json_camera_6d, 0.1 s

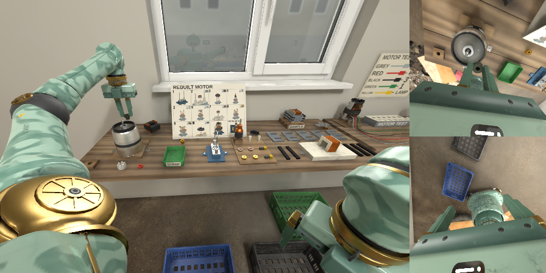R 199 232 255, 1 84 53, 64 41 -65, 110. L -333 -98 628, -2 85 52, 99 -7 15, 23. Base. Head 50 32. Camera 454, 0 -85 -53
{"right": {"position": [0.199, 0.232, 0.255], "rotation": [0.764, -0.349, 0.542, 0.645, 0.405, -0.648], "gripper": 0.110}, "left": {"position": [-0.333, -0.098, 0.628], "rotation": [-0.165, -0.518, 0.840, 0.986, -0.066, 0.153], "gripper": 0.023}, "base": [0.000, 0.000, 0.000], "head": [0.873, 0.558]}

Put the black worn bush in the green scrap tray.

{"right": {"position": [0.199, 0.232, 0.255], "rotation": [0.764, -0.350, 0.541, 0.645, 0.406, -0.648], "gripper": 0.110}, "left": {"position": [-0.282, -0.074, 0.623], "rotation": [-0.164, -0.514, 0.842, 0.986, -0.073, 0.148], "gripper": 0.000}, "base": [0.000, 0.000, 0.000], "head": [0.872, 0.558]}
